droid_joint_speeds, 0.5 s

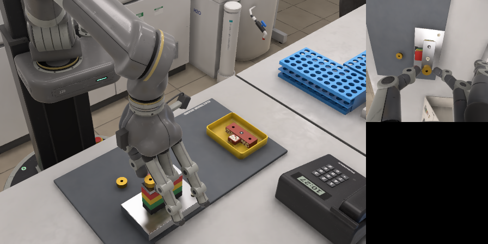R joints 20 38 30 65 -48 98 -34, 707 -30 130, 0 0 -100, 98 20 0, 31, tips 0 -28 176, 30 115 165, 0 26 178, -30 112 167. Torso joints 594. Base. Camera 1232 -297 769, -64 41 -65, 53 85 2

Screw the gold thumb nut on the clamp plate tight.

[0.11, 0.04, 0.21, 0.00, -0.15, 0.03, -1.71, 0.87, 0.000, 0.010, -0.002, 0.000, 0.009, -0.007, 0.000, -0.013, -0.002, 0.000, 0.013, -0.011, 0.000, 0.000, 0.000, 0.000]
